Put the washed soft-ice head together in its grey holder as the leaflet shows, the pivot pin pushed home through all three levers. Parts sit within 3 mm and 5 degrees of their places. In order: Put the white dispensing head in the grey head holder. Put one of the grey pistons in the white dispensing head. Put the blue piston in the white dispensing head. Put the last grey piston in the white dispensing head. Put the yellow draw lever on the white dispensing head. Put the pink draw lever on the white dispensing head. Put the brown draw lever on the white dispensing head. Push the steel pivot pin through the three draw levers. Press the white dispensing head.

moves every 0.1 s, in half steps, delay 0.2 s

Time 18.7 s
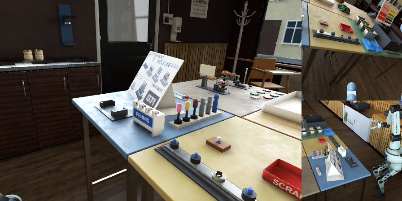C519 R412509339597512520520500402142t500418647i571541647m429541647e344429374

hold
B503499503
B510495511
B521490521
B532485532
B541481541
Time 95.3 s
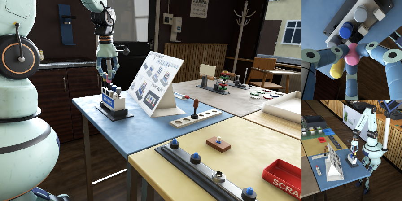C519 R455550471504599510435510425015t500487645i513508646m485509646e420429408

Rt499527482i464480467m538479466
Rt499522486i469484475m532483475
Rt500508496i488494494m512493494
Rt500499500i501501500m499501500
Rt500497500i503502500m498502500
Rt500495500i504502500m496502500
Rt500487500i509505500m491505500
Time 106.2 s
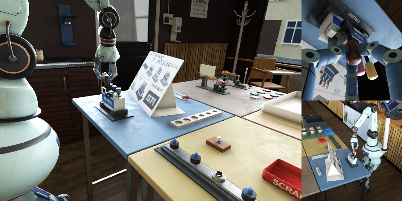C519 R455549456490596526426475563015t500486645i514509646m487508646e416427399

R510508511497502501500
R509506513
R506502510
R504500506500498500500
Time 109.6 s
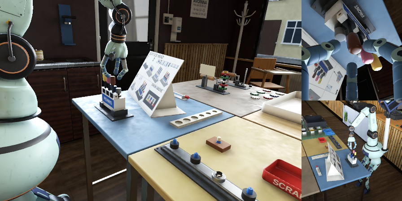C519 R464543461485596524418474551038t500473646i523514647m477514646e421428403

R535476497506548507500
R530480497507552508500
R526480497507552508500
R525480499506550507500
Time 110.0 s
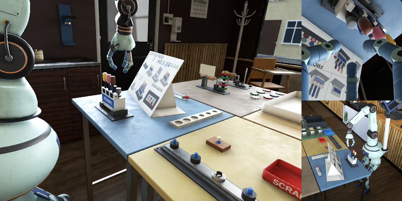C519 R472536461489594532440468573038t500473646i523514647m477514646e419428401

R525482499506550507500
R528482498506552507500
R526482497506550505500
R525482499508550506500
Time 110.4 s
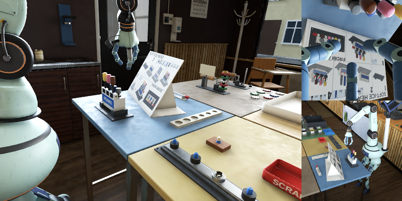C519 R478532460498592539475462589038t500473646i523514647m477514646e416427399

R525482499507552508500
R525482499506550507500
R525482499506550507500
R525482499506552507500
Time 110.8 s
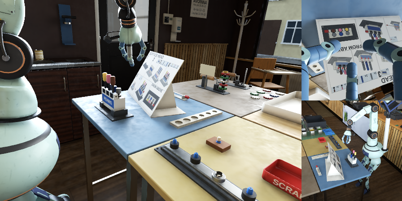C519 R484528460509590542512457590038t500473646i523514647m477514646e413427397

R525480499507552508500
R524480500508550506500
R527482499506550505500
R527482499506552507500
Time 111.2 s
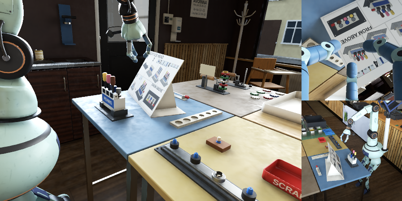C519 R490524460520589541547455575038t500473646i523514647m477514646e411426396

R526482501507552508500
R524480500507552508500
R525482499506550507500
R527482499506548507500
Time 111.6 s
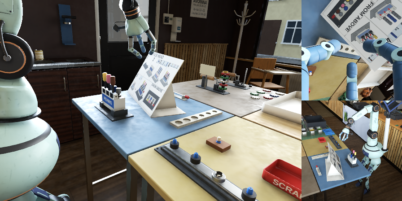C519 R496519460530589535575455549038t500473646i523514647m477514646e410426395

R527482499506542505500
R529478500505534504500
R529478500503524504500
R527482499
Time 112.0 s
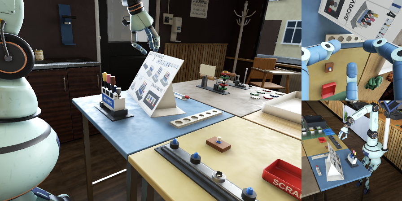C519 R502515459536589528588457521038t500473646i523514647m477514646e412426396

R519490498500504500500
R507496499
hold
hold
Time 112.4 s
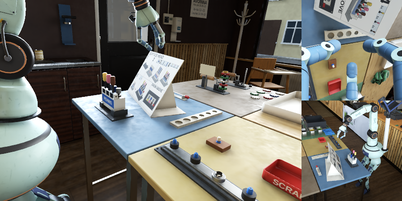C519 R506513459537589526589458516038t500473646i523514647m477514646e414427398

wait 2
B499502499
B498505498
B498507496
B497509495
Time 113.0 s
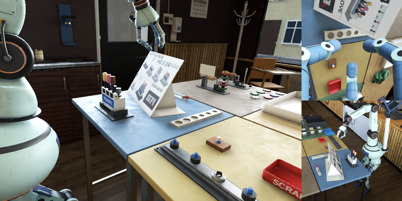C519 R505513459537589526589458516038t500473646i523514647m477514646e413427398

B496512494
B496514493
B495516492
B494518491
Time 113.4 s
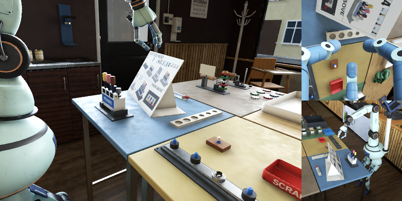C519 R502512460538589525590458514038t500473646i523514647m477514646e409427401

B494519490
B493522489
B492524488
B492526487
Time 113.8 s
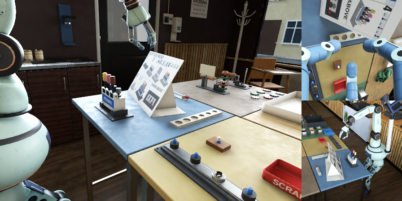C519 R497512461538589524590458512038t500473646i523514647m477514646e404427404

B492527487
B491529486
B490531485
B490532484
